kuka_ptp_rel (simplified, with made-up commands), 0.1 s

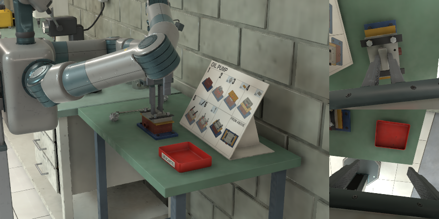R joints 123 57 -91 124 -60 102 -109, 428 -282 281, 0 0 -100, 0 -100 0, 128. L joints 86 18 -80 103 88 -100 -3, 550 11 86, 0 0 -100, -100 -3 0, 21. Torso joints 647. Camera -258 -1834 756, 40 86 -31, 91 -42 0

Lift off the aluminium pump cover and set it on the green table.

L: PTP_REL {A1 0.39, A2 -0.05, A3 0.28, A4 0.00, A5 0.45, A6 -0.30, A7 0.11}
L: GRIP(0.0)
